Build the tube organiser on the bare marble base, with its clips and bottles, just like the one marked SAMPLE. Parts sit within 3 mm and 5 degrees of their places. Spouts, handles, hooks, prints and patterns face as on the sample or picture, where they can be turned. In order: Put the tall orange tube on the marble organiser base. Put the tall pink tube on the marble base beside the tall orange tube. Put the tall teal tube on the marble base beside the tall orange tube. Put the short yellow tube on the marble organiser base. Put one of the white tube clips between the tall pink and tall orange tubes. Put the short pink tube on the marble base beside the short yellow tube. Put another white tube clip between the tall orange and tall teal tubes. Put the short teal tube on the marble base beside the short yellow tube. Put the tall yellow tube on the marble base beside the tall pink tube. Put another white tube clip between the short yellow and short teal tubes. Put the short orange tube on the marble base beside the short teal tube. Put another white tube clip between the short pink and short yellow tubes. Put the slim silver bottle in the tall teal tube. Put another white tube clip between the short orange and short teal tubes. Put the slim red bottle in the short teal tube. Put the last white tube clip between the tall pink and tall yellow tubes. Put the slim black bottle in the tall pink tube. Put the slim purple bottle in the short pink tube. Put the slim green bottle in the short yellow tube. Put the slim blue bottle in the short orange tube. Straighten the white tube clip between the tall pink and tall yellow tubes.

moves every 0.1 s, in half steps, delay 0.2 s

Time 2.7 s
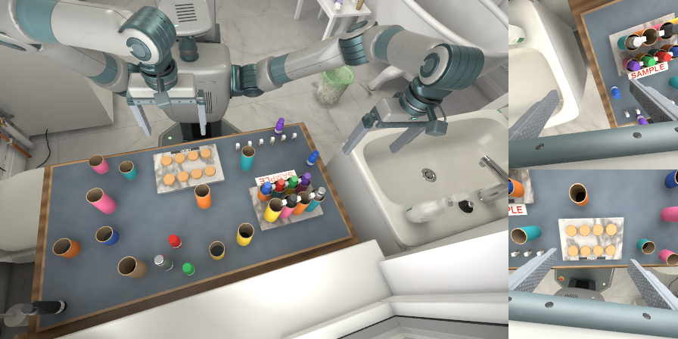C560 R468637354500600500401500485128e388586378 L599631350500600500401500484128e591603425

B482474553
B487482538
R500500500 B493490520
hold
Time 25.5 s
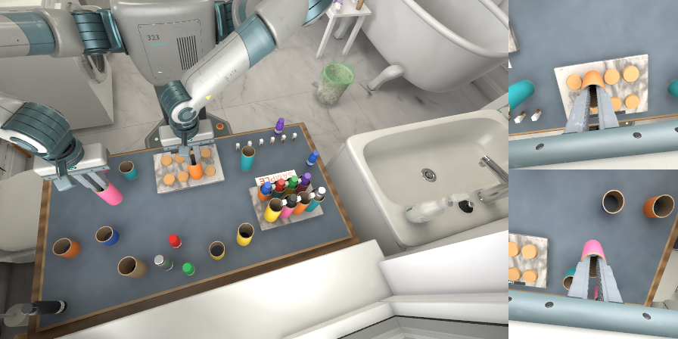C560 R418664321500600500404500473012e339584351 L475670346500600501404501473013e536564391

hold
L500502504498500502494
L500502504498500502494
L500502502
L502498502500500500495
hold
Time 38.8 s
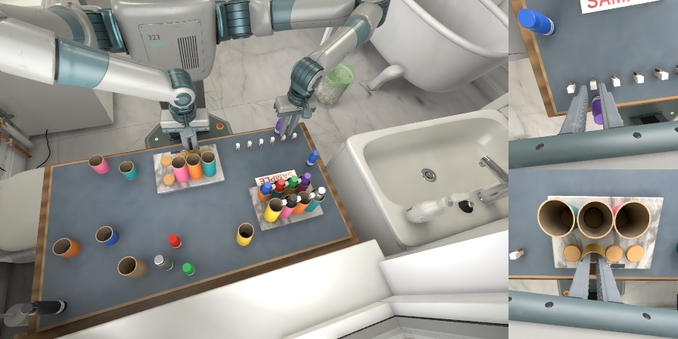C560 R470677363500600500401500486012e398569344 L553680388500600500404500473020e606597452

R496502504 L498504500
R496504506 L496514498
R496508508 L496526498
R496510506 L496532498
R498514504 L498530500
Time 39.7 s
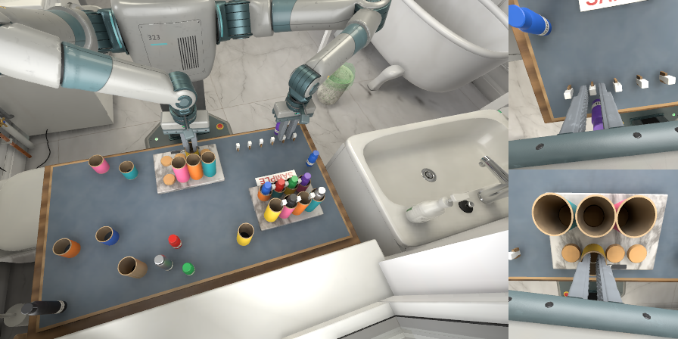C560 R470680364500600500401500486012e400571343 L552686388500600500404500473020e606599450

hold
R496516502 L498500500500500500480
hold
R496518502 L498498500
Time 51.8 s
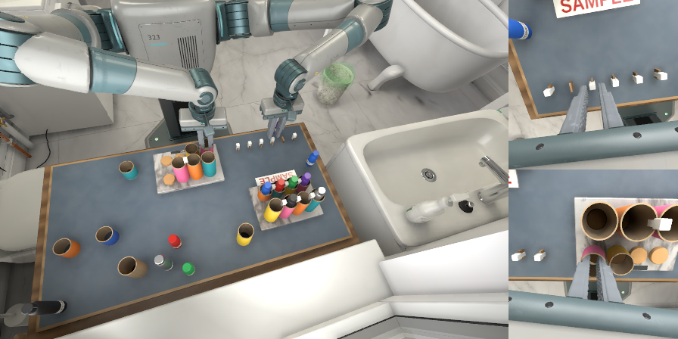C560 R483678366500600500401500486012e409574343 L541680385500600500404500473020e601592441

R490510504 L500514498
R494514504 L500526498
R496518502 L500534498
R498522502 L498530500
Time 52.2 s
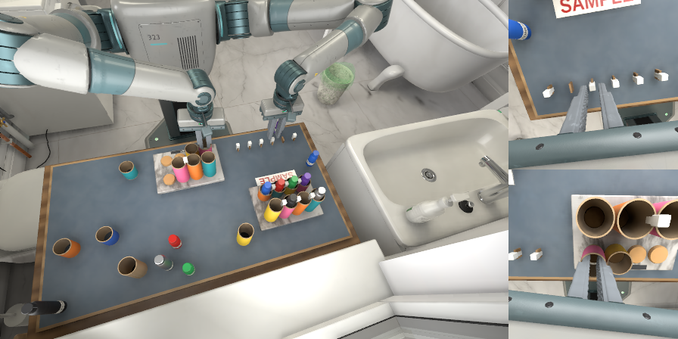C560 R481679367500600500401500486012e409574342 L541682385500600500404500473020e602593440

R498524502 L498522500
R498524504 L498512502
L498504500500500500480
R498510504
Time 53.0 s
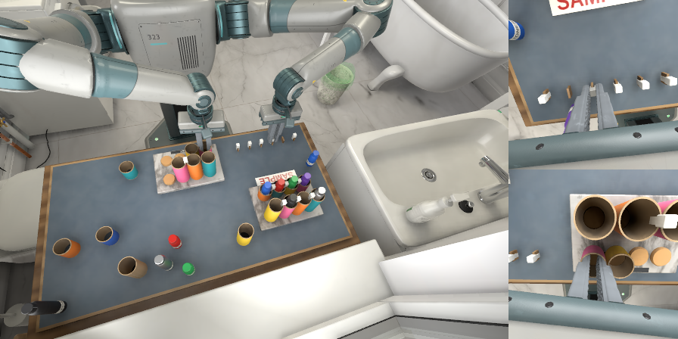C560 R481682367500600500401500486012e410576342 L541686384500600501404500473011e602595439

R498502504500500500494
R498502502500500500495
L498498502
L498496502e498494500
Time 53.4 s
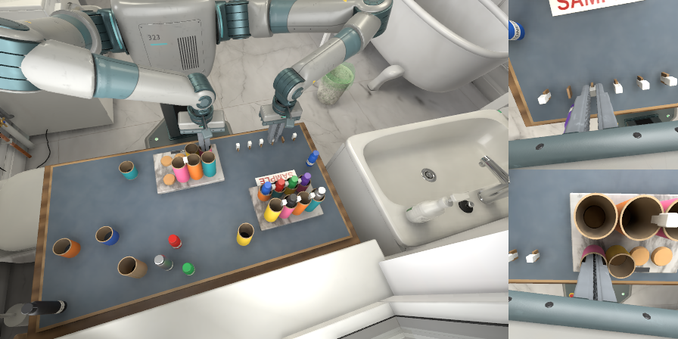C560 R481682367500600500401500486001e410576342 L541686384500600500404500473011e602595439

L498486502e500492504
R498494502 L498474500e496484504
R498484502 L490454496e492476500
R496470502 L478440489e484464491
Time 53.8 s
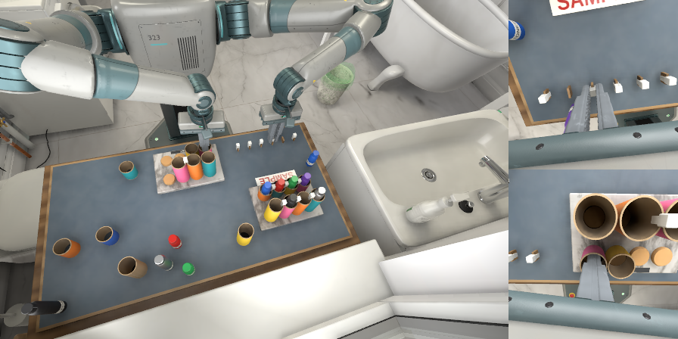C560 R481682367500600500401500486000e410576341 L541685384500600500404500473011e602594439

R494450500e482476511 L455430476e469452467
R488436498e471468515 L431426464e454444442
R466434491500504500500e450468512 L412428451e439438422
R441444482e424476505 L398432444e427440411
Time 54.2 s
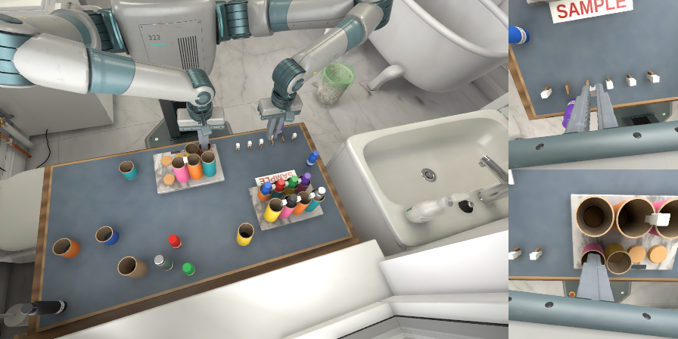C560 R481676367500600500401500486000e407573343 L536675381500600500404500473011e598587436

R407456471500506500500e392486500 L392440440e419444407
R383468462500506500500e370496499 L386444438e415450409
R367478457500508500500e354504503 L386448436e411454411
R361488457e348514507 L384450436
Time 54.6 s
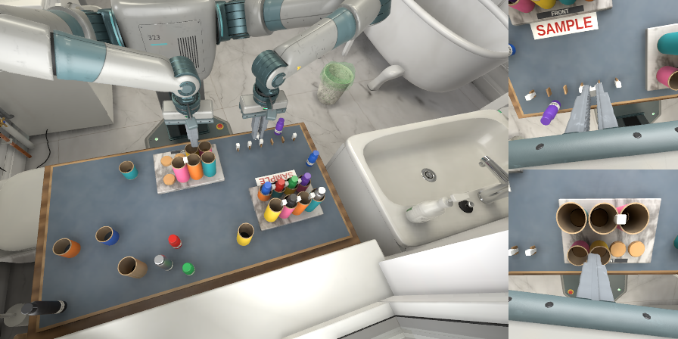C560 R469668363500600500401500489000e392569344 L520665372500600501404501473011e585577421

R359496457500506500500e347524513 L384454436
R361504457500506502500e349534515 L384460436
R361514457500508502500e353542521 L384466436
R365520457500508502500e359550525 L386474436
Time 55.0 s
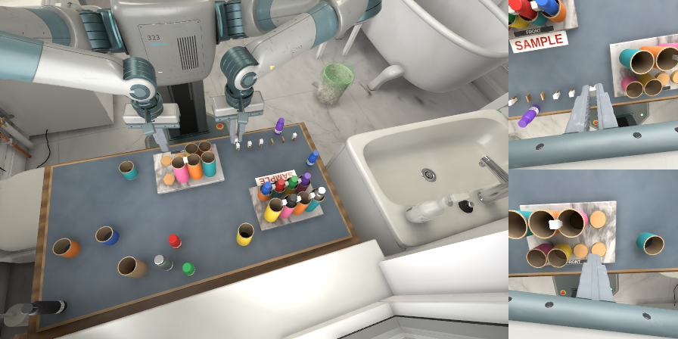C560 R447667355501600500400501492000e367572346 L502657361500600501404501473011e569570407

R379528462e375552526 L398486442
R397534468500506502500e397552522 L414498453
R429538479500506502500e431540514 L441512468
R456534488 L467520483498498502500
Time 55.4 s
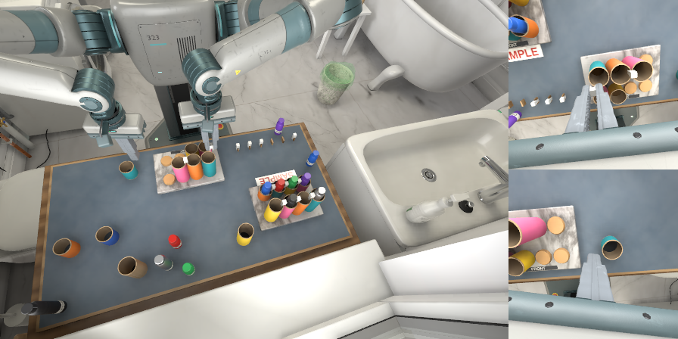C560 R426671348501600500400501496000e345580350 L485655351501600501404501473011e554568396

R480522495 L486518494
hold
hold
R500500502
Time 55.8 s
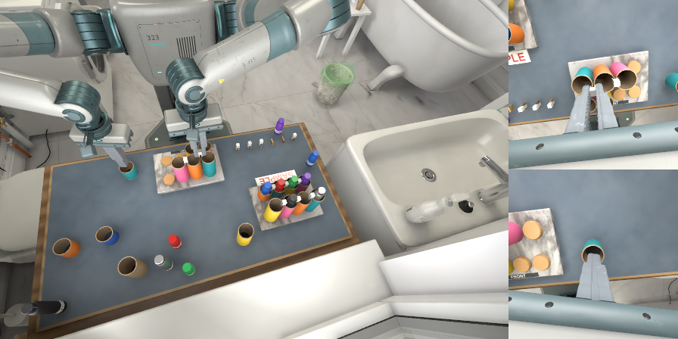C560 R421676346500600501400500498000e340584351 L480657348500600500404500472011e550570393

hold
hold
hold
hold
R506498502 L506498504
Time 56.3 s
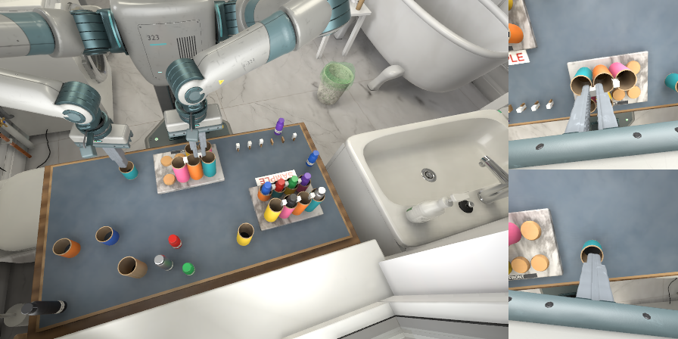C560 R421676346500600500400500498000e340584351 L480658348500600500404500472011e550570393

hold
hold
hold
hold
hold
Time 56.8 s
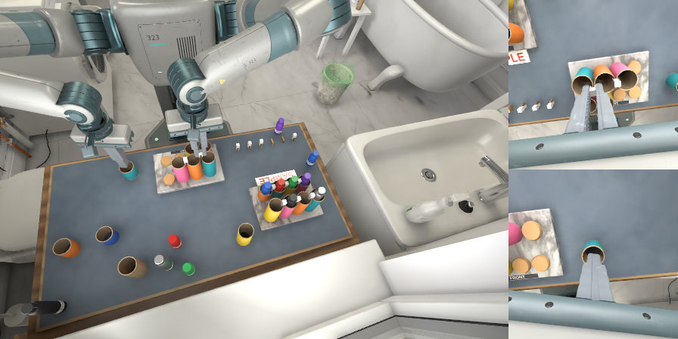C560 R421676346500600500400500498000e340583350 L481658349500600500404500472011e550570393

L500500498
L500502496
L500504494
L500506496
R500508502 L500508498
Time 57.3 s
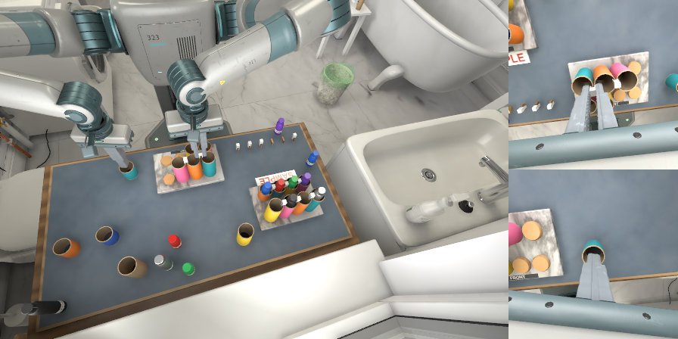C560 R421676346500600500400500498000e340583350 L481658348500600500404500472011e550570393

R500518502 L500510500
R500536504 L502514502
R502546504 L502518502
R502544502 L502524502
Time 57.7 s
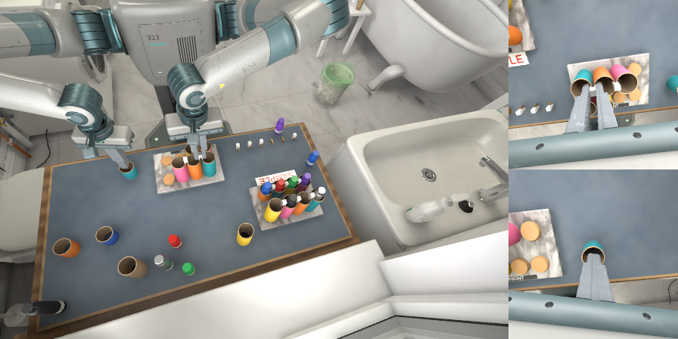C560 R421679346500600500400500498000e340585349 L480660347500600500404500472011e550571392

R502532502 L502526502
R500518502 L502524504
R500508502500500500517
L500508502
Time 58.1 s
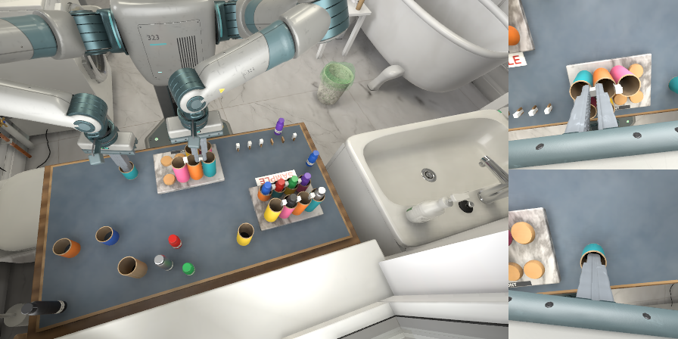C560 R421685346500600500400500498000e342588347 L481663347500600500404500472011e550573391

L500504502500500500513
R502498500
hold
L502496502
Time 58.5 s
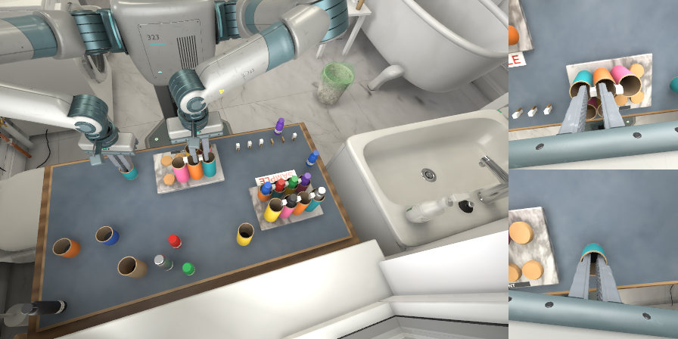C560 R421685347500600501400500498011e341589347 L480664347500600500404500472024e550573390

R502496502
R502484504498502500500
R504470504500504500500e502482508 L502494502
R520456509500508500500e514466506 L500482502
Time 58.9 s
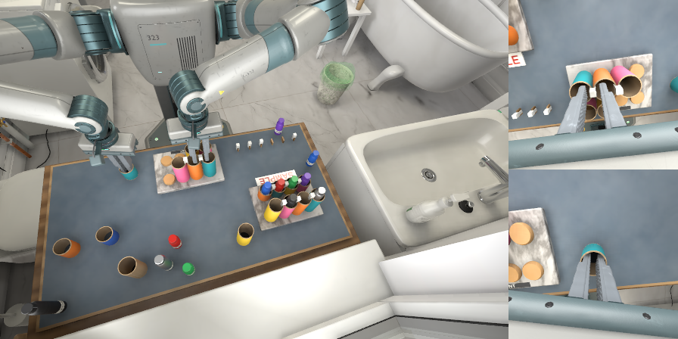C560 R421685346500600500400500498011e342588347 L480664347500600500404500472024e550573391

R541448516500514500500 L502470502
R575450529500518500500 L504458498
R603458540500520500500 L510452490
R624472549500520500500e639448471 L521454473
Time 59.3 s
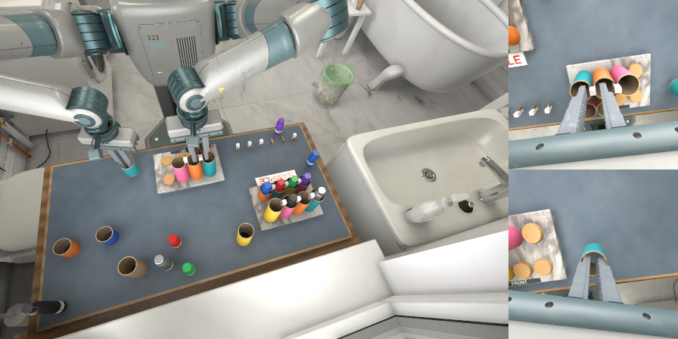C560 R426678348500600500400500505011e346582348 L480660347500600500404500472024e550572392

R632486551500520500500e653452473 L532460453500500500476
R626500549500520500500e651464477 L549472428e502514492
R610508544500518500500e633480483 L563480406e501526482
R583516533500516498500e601494486 L574490389e499538474
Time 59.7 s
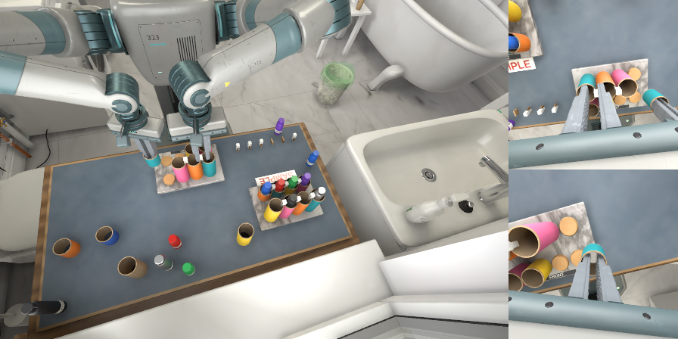C560 R446674356499600500401499516011e370574344 L485653341500600500404500472000e551572392

R555518522500512498500e568502490 L580498379e493546466
R530514513 L582508377e485554459
R514508506500504498500 L583514375e476558455
L580524377e466564449
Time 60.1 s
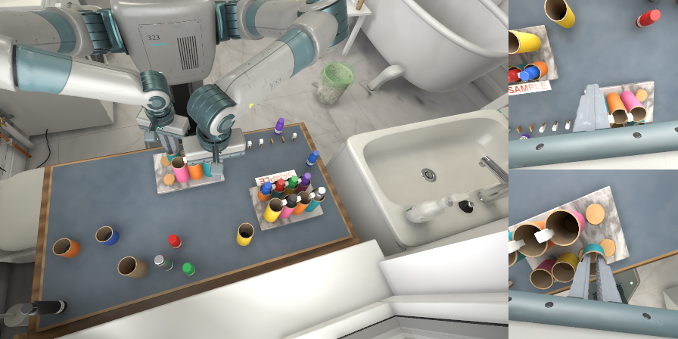C560 R457677360499600500403499524011e384572342 L497653322499600501404500472000e550578388

L578530381498502498500e456568446
L568538396
L555542416
L538542443
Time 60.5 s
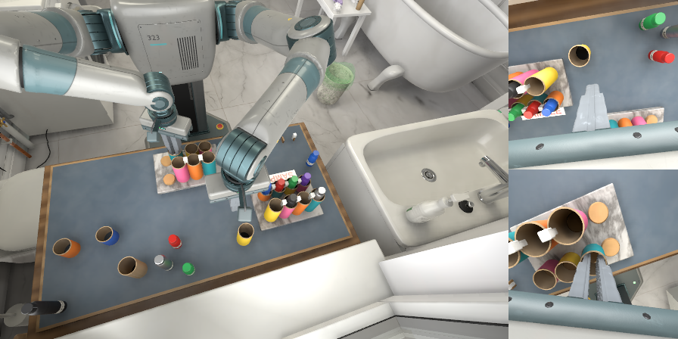C560 R458678360500600500403500524011e384572342 L510657302499600501404500473000e544588380

L525536465
L513524482
hold
L500504498498500500500
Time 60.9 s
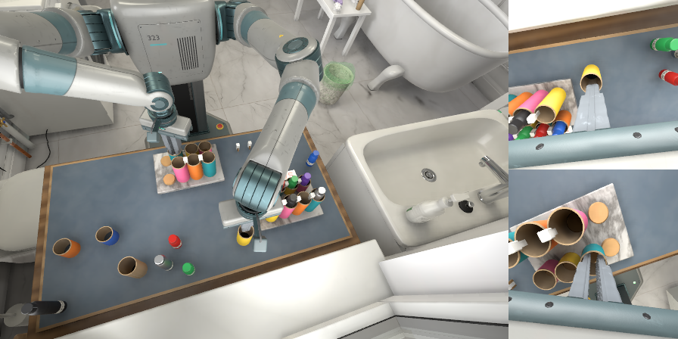C560 R458678360500600500403500524011e384572342 L515663294500600501404500473000e541595376

L500500502
hold
hold
R500498502
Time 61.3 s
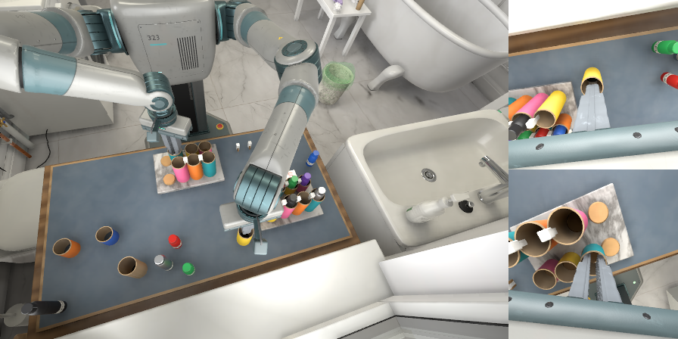C560 R458678360500600500403500524011e384572342 L515664294500600500404500473000e541595375

hold
R498498502 L498496504
hold
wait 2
L500498502
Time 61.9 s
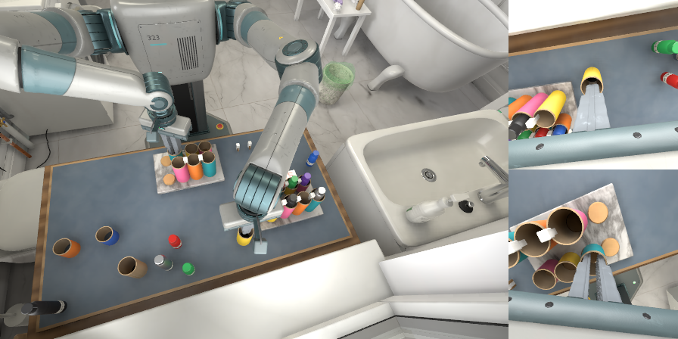C560 R458678360500600500403500524011e384572342 L515664294500600500404500473000e541595376

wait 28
R504500506
R508500508
R510502510
R510502510
R508506508
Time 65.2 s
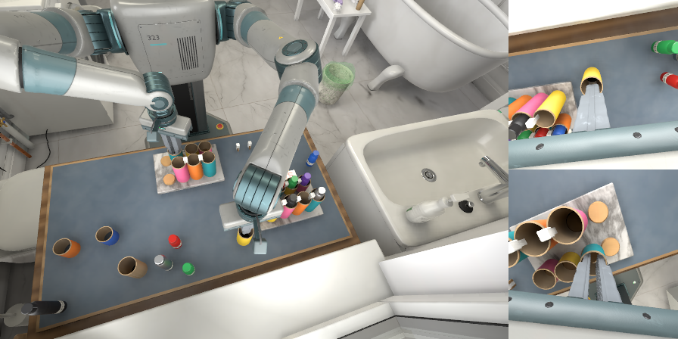C560 R458678361500600500403500524011e385572342 L515664294500600500404500473000e541595375

R506508506 L500500502
R502514504 L502508502
R500518502 L504520500
R500522502 L504536500
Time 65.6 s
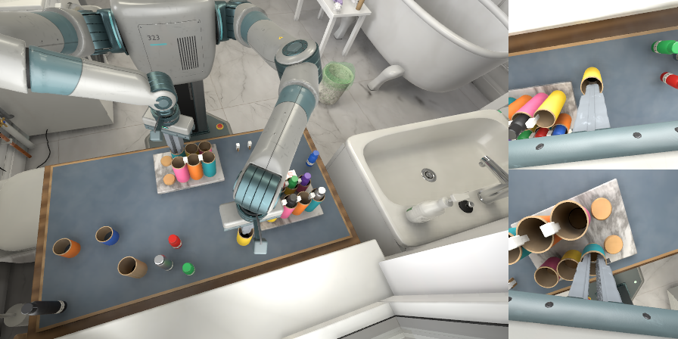C560 R460679362500600500403500524011e387573341 L515664294500600500404500473000e541595375

R500524502 L504548500
R500522504 L502546502
L502534502e498518494
R500510504 L500518502
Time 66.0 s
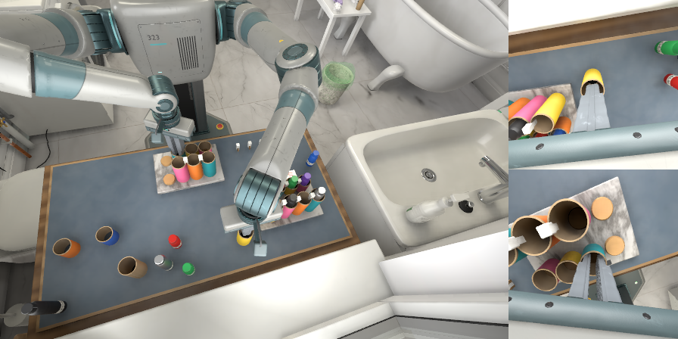C560 R460682361500600500403500524011e388575340 L516670294500600500404500473000e542599375

R500504502
R500502502
hold
R500502504500500500494 L500496504500500500517
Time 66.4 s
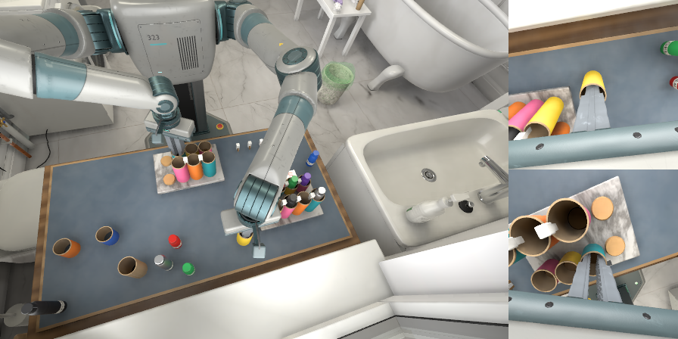C560 R460682361500600500403500524012e387575340 L515673294500600500404500473000e542600375

R500502502500500500494
R500500502
R500498502500500500495
L500498502
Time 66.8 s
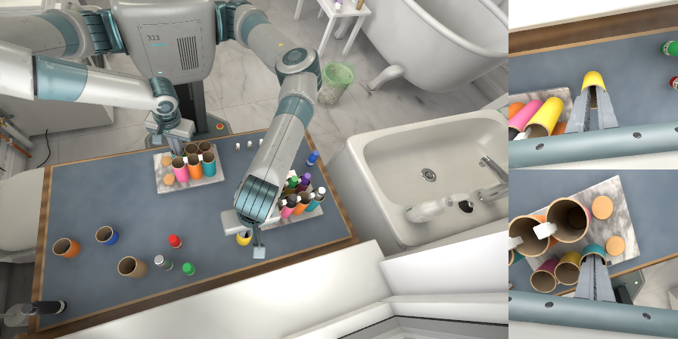C560 R460682362500600501403500524001e388575340 L516673294500600500404500473012e542600375

hold
hold
hold
hold
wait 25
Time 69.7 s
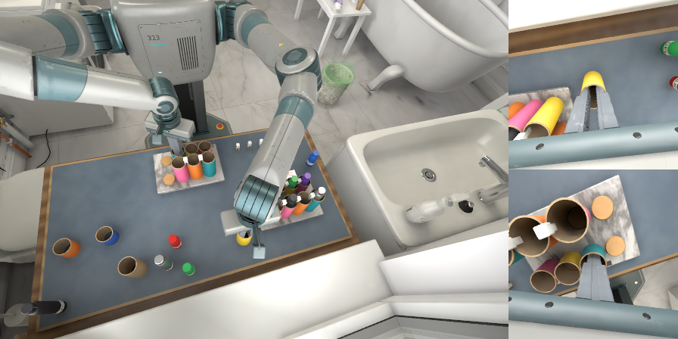C560 R460682362500600501403500524000e388575340 L516673294500600500404500473012e542600375

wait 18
R500496502 L500496502
R500484502 L500484502
R500472502e494484510 L500468502
R500454502 L500442504
R496444500 L500422504
R488446490 L496408506
R479454477 L488408508
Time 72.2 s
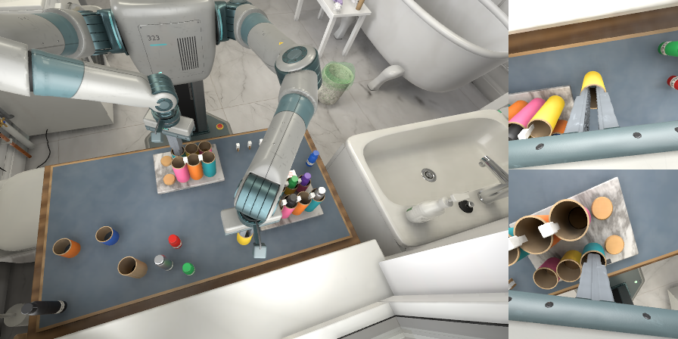C560 R460678362500600501403500524000e386572342 L516668293500600500404500473012e541597375

R461464459 L463418515e466460503
R446470440 L435430522
R429474421e408518507 L407444533
R417478407498502500500 L386450544
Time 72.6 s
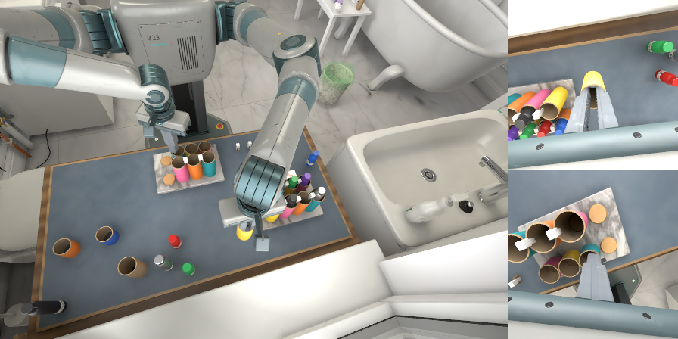C560 R456670357500600501403500524000e376571344 L513654295500600500404500473012e537590376

R412482399 L376458552
R408488395 L374464559e460460509
R406492393 L375468568
R406496393e424538511 L379474578
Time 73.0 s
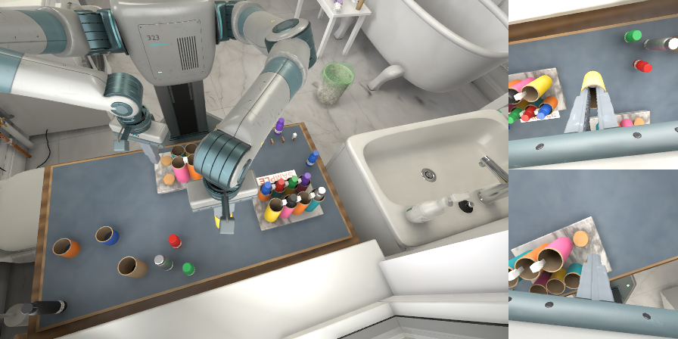C560 R443667342501600500403501525000e359576345 L495646301500600500404500473012e532582378

R406498395e432538512 L385476586
R408500395e444536510 L392480596
R408502395e450536508 L398486602
R408504393 L404490609
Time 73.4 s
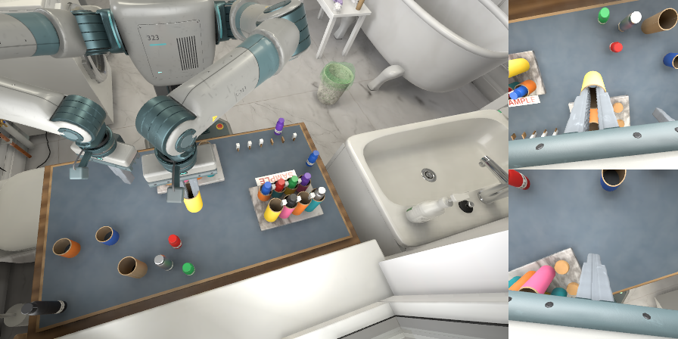C560 R428667325501600501403501525000e346582348 L475642313501600500404501473012e527575381

R408508395498502502500 L412498611
R408512395 L422506609e483468517
R410516397 L437520592
R414518399 L453534572
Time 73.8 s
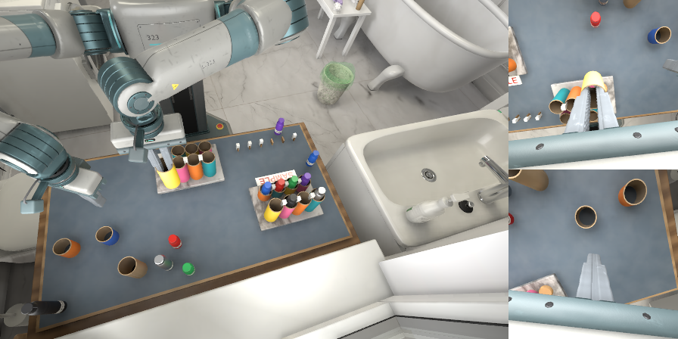C560 R413668307501600501403501525000e339588349 L460641329501600500404500473012e525568384

R423524411e496530490 L472558545
R437528424e502522490 L487580524
R456530446e504520490 L498596510
R471526467 L502596504
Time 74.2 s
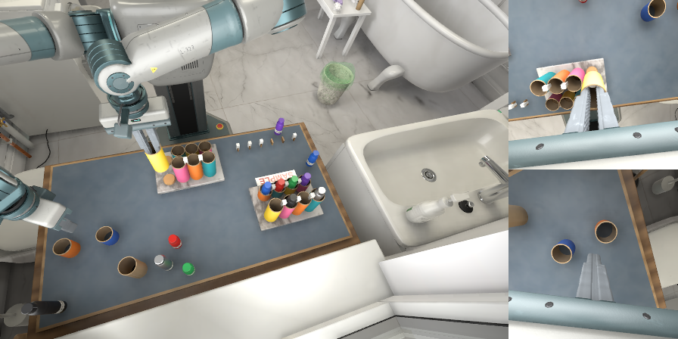C560 R399671291501600501403500526000e337593348 L452647340500600500404500473012e523568384

R487518486 L502580504
R494508496 L502558504
L500534504
hold
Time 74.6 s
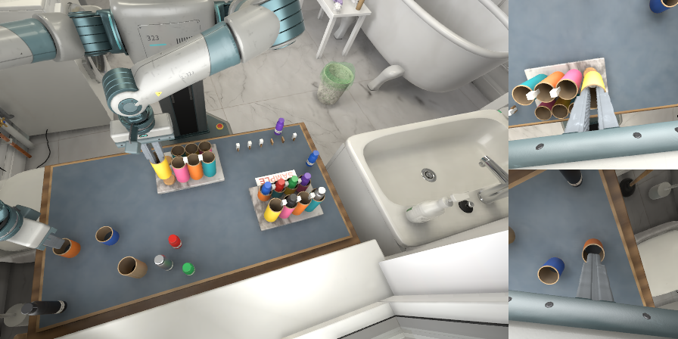C560 R394676285500600501403500526000e337596347 L452662340500600500404500473012e524574380

hold
hold
L502498502
hold
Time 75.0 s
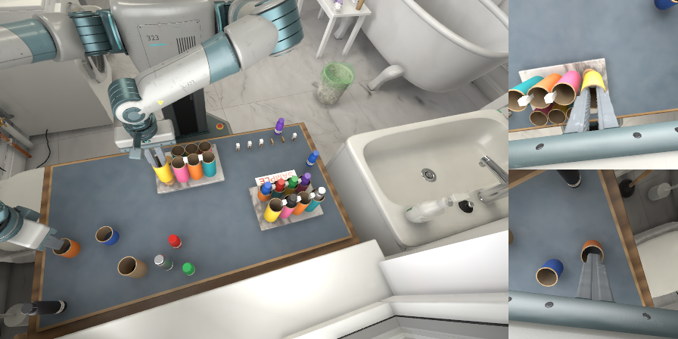C560 R394676285500600500403500526000e337596347 L452666341500600500404500473012e524575380

hold
hold
R502496502 L502498502
R504496502
hold
hold
L502498502
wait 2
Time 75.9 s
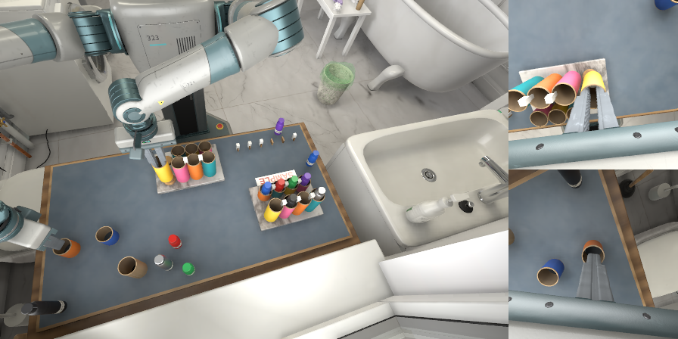C560 R394676285500600500403500526000e337595347 L452666340500600500404500473012e524575380

L508502502
L512504500e504500500
L514506501
L510508502
L506512502
L502518502
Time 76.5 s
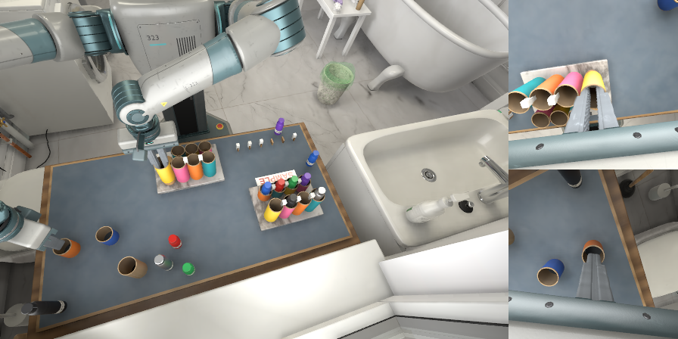C560 R394676285500600500403500526000e337595347 L453667340500600500404500473012e525575380

L502522502
L500524502
L502522504
hold
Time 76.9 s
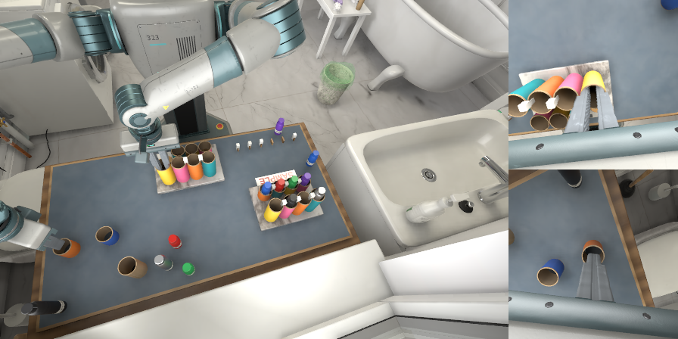C560 R394676285500600500403500526000e337595347 L454669340500600500404500473012e525576379

L502508504
L500502504502500500494
L500500504502500500494
hold
